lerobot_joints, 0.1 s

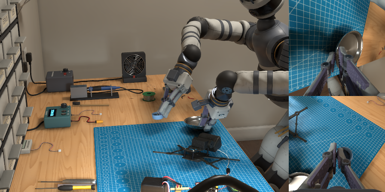R joints 131 -15 74 67 74 45 -128, 520 246 80, 52 47 -71, 69 -72 2, 2. L joints 131 87 74 108 -57 -70 -156, 382 303 40, 11 -59 -80, 13 -79 60, 7. Torso joints 347. Camera 752 1753 623, -11 -95 -31, -99 12 -3
{"right_j1.pos": 130.6, "right_j2.pos": -15.1, "right_j3.pos": 74.5, "right_j4.pos": 67.3, "right_j5.pos": 74.3, "right_j6.pos": 45.3, "right_j7.pos": -127.6, "right_grip.pos": 1, "left_j1.pos": 130.5, "left_j2.pos": 87.0, "left_j3.pos": 74.3, "left_j4.pos": 108.3, "left_j5.pos": -57.1, "left_j6.pos": -69.8, "left_j7.pos": -155.7, "left_grip.pos": 6, "t1.pos": 347.0}

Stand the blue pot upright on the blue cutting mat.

{"right_j1.pos": 126.7, "right_j2.pos": -17.5, "right_j3.pos": 74.2, "right_j4.pos": 61.6, "right_j5.pos": 77.8, "right_j6.pos": 41.5, "right_j7.pos": -141.2, "right_grip.pos": 0, "left_j1.pos": 130.0, "left_j2.pos": 87.1, "left_j3.pos": 73.9, "left_j4.pos": 108.2, "left_j5.pos": -56.9, "left_j6.pos": -68.9, "left_j7.pos": -156.5, "left_grip.pos": 0, "t1.pos": 347.1}
